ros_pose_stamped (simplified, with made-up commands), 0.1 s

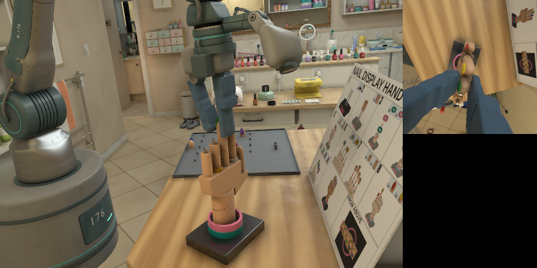R 563 -122 1107, 6 -3 -100, 90 -44 7, 17. Camera 688 -659 1291, -29 90 -33, 96 27 -10
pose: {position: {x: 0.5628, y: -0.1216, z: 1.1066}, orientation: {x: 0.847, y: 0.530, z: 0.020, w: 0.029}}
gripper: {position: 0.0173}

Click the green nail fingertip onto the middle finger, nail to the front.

pose: {position: {x: 0.5630, y: -0.1214, z: 1.1123}, orientation: {x: 0.847, y: 0.530, z: 0.020, w: 0.029}}
gripper: {position: 0.0003}
